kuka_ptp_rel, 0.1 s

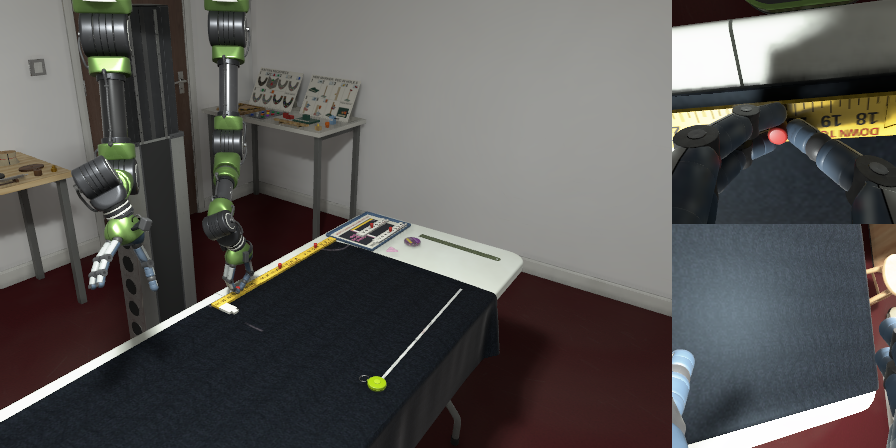R joints 40 11 104 27 -106 43, 520 -532 309, 47 -40 -79, 0 -89 46, 126, tips 0 -75 146, 12 74 147, -12 74 147. L joints -50 14 55 -27 -94 -46, 371 -63 33, -1 -6 -100, 19 98 -6, 2, tips 0 10 145, 12 -7 146, -12 -11 147. Torso joints 767. Base. Camera 1460 -1109 903, -52 75 -40, 81 58 3

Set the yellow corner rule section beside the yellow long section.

L: PTP_REL {A1 0.01, A2 -0.01, A3 0.06, A4 -0.01, A5 -0.04, A6 -0.03}
L: GRIP(0.0)
L: SET_thumb({thumb_x 0.0, thumb_y 1.3, thumb_z 0.3})
